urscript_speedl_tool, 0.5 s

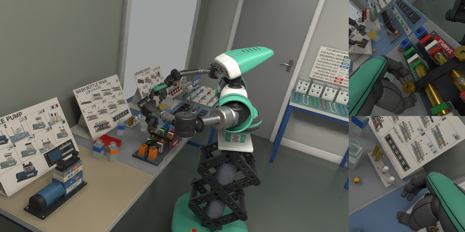R 4 745 1805, 1 100 1, -99 1 -13, 29, tips 15 25 124, 24 68 126, 6 69 125, -10 41 66, -21 39 60. L -1 787 1470, 0 100 0, -40 0 -92, 26, tips 15 -27 124, 24 -68 125, 6 -68 125, -10 -40 64, -22 -40 58. Base. Camera 882, 7 42 91, 99 -17 0

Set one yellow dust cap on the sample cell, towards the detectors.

speedl(in_tool([0.000, 0.000, 0.000, 0.00, 0.00, 0.00]), a=5) # right
rq_move(179) # right
set_thumb([0.000, 0.000, 0.000]) # right
set_index([0.000, 0.000, 0.000]) # right
set_middle([0.000, 0.000, 0.000]) # right
set_ring([0.000, 0.000, 0.000]) # right
set_little([0.000, 0.000, 0.000]) # right
speedl(in_tool([0.002, 0.000, 0.000, 0.00, 0.00, -1.60]), a=5) # left
rq_move(186) # left
set_thumb([0.000, 0.000, 0.000]) # left
set_index([0.000, 0.000, 0.000]) # left
set_middle([0.002, 0.002, -0.001]) # left
set_ring([0.001, -0.001, 0.002]) # left
set_little([0.001, 0.001, 0.002]) # left
set_base([0.000, 0.000, 0.000])
